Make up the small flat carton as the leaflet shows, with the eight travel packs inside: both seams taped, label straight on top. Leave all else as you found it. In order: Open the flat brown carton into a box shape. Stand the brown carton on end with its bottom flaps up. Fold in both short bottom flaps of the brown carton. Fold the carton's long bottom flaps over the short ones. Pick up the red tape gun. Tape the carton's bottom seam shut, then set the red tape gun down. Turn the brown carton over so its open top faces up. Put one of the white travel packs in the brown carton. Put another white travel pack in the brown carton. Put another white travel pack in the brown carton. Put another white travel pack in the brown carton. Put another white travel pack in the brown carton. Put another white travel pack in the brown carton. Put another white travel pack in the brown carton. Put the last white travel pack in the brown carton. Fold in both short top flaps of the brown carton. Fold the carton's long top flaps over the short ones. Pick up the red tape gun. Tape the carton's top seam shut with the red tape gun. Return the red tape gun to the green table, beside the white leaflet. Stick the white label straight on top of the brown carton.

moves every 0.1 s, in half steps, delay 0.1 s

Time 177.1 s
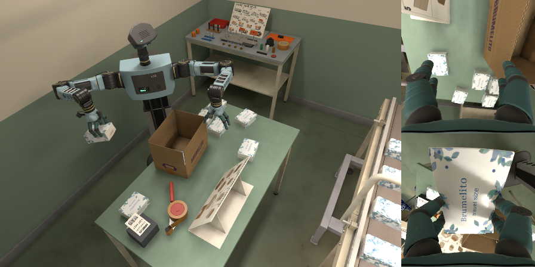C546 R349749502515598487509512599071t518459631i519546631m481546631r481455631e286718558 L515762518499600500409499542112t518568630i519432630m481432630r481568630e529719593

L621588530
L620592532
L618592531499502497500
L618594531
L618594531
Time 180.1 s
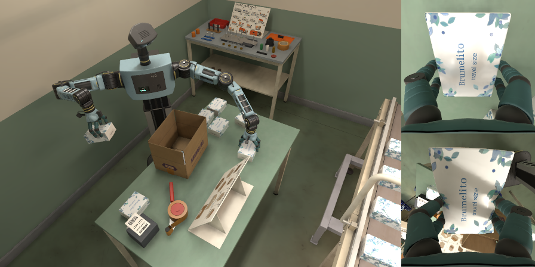C546 R349749502515598487509512599071t518459631i519546631m481546631r481455631e286718558 L563825529500600500410500543098t518557631i519443632m481442631r481557632e527738589

Lt500489500i500511500m500511500r500489500
Lt500499500i500501500m500501500r500499500
Lt500496501i500507501m500508501r500493501
Lt500491501i500514501m500514501r500487501
Lt500488500i500517500m500518500r500483500
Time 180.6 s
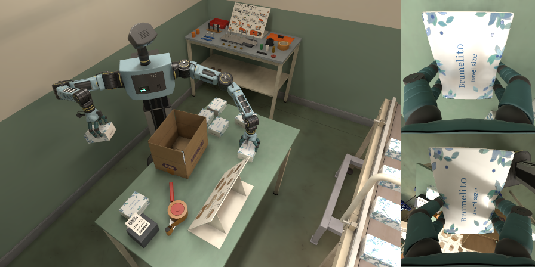C546 R349749502515598487509512599071t518459631i519546631m481546631r481455631e286718558 L563826529501600500410501543080t518547632i519451632m481451631r481549632e527738589

Li500515500m500515500
L499498502t500491499i500514499m500514499r500486499
Lt500490499i500514499m500515499r500486499
Lr500486499
L498496504i500510499m500511499r500489499
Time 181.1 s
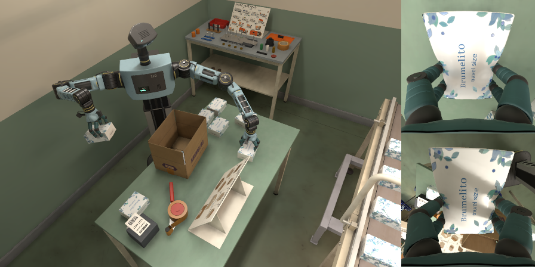C546 R349749502515598487509512599071t518459631i519546631m481546631r481455631e286718558 L563826529501600500410501543063t518539631i519460631m481460631r481540631e527738589

L498490504t500494500i500508500m500508500r500492500
L498478504t500496500i500506500m500506500r500494500
L499454502i500505500m500505500r500495500
L497426501t500497500i500504500m500505500r500496500
L493396501m500504500
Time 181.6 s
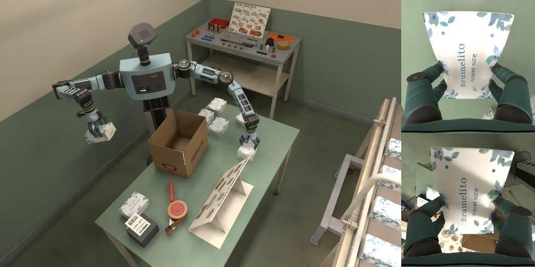C546 R349749502515598487509512599071t518459631i519546631m481546631r481455631e286718558 L563822529501600500410501543064t518539631i519459631m481459631r481541631e527737590

L486376497499502502500t500497500i500504500r500496500
L467368490497508501500
L448368483495516502500t500497500m500505500r500496500
L431374477495520502500i500505500
L422376473495522502500m500505500
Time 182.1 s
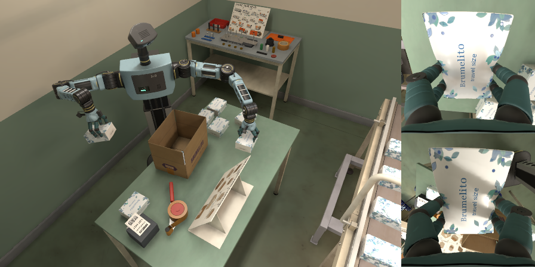C546 R349749502515598487509512599071t518459631i519546631m481546631r481455631e286718558 L556796526500600497413502549067t518540631i519457631m481457631r481543631e531728599

L418376471495524502500e499470506
L416376472493524501500i500504500r500496500e499468497
L412380479492526503500m500505500
L406386492492526503500
L397396510492530503500t500497500
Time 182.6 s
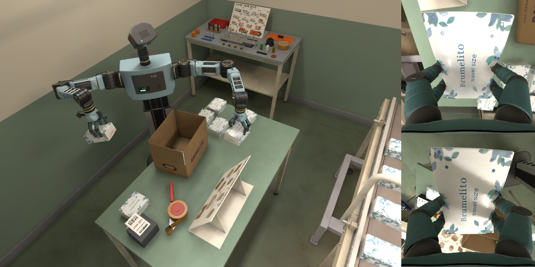C546 R349749502515598487509512599071t518459631i519546631m481546631r481455631e286718558 L540773521499600492422504562068t518541631i519456631m481457631r481543631e531723601

L392404525490532502500
L388410539490534502500m500505500
L383416543490536502500
L379426543492536503500
L372438540491536505500
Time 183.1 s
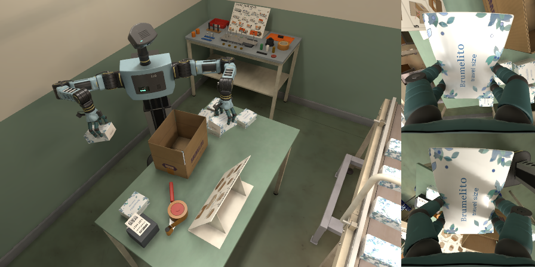C546 R349749502515598487509512599071t518459631i519546631m481546631r481455631e286718558 L518755526497599485438509578069t518541631i519456631m481456631r481543631e532721608

L365454534491534505500
L366466528492532503500
L399480520495524502500
hold
hold
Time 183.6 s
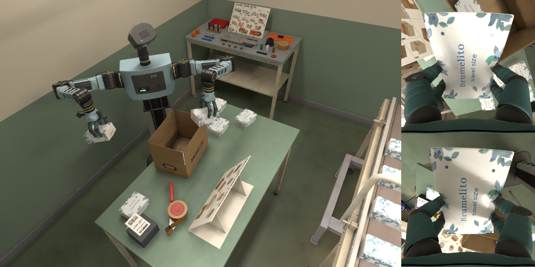C546 R349749502515598487509512599071t518459631i519546631m481546631r481455631e286718558 L497749531494598481452513587069t518541631i519456631m481456631r481543631e531720607

L491498505
L496498503
L496498503499500502500
hold
hold
hold
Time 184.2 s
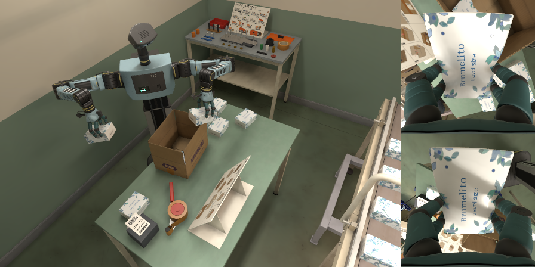C546 R349749502515598487509512599071t518459631i519546631m481546631r481455631e286718558 L495749531492598481454513588069t518541631i519456631m481456631r481543631e531720607

hold
L501498503
hold
hold
hold
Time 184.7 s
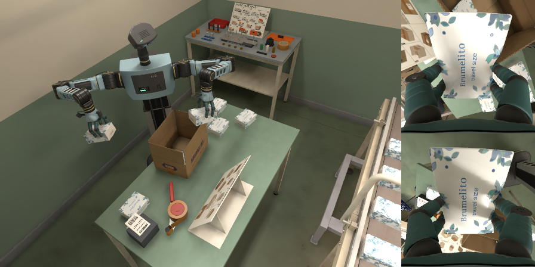C546 R349749502515598487509512599071t518459631i519546631m481546631r481455631e286718558 L495749531492598481454513588069t518541631i519456631m481456631r481543631e531720607

hold
hold
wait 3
L463482493500494500500e493482468
L426464482503486499500e487464436
L397450474504482497500e476448408
